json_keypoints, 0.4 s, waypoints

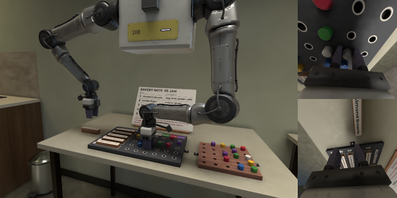R -30 -404 117, 0 0 -100, -100 -4 0, 39. L 10 -32 16, 0 0 -100, 100 3 0, 29. Camera 698 223 372, -92 -34 -16, -35 94 2
{"right": {"points": [-30.2, -404.6, 237.2, -0.5, -403.2, 117.2, -59.9, -405.3, 117.2]}, "left": {"points": [10.0, -31.9, 135.8, 34.8, -30.9, 15.9, -14.5, -32.3, 15.8]}}

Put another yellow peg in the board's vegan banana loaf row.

{"right": {"points": [-30.1, -403.6, 237.8, -0.3, -402.4, 117.8, -59.8, -404.5, 117.8]}, "left": {"points": [10.2, -32.0, 150.8, 37.3, -30.7, 30.8, -16.9, -32.4, 30.8]}}
